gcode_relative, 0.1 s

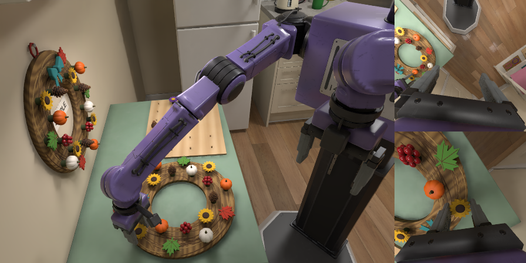R 654 -273 56, 0 1 -100, 92 39 1, 45. L 382 54 362, 0 0 -100, 0 100 0, 94. Base. Camera 769 147 738, -49 -59 -64, -74 67 -5

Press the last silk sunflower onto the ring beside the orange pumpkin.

T1 G91 G1 X0.3 Y0.3 Z-2.1 A0.0 B0.0 C0.0 S35.4
